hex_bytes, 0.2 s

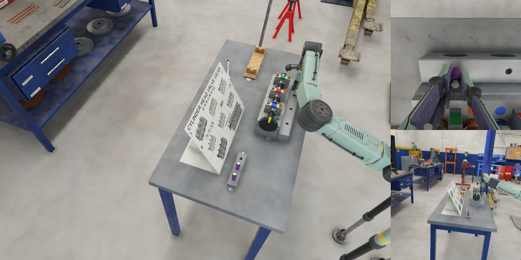R 485 1014 1008, 0 100 0, -37 0 -93, 14. Base. Camera 1107, -2 80 60, 100 3 0

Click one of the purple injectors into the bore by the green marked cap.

800800800800800800CB9800800800
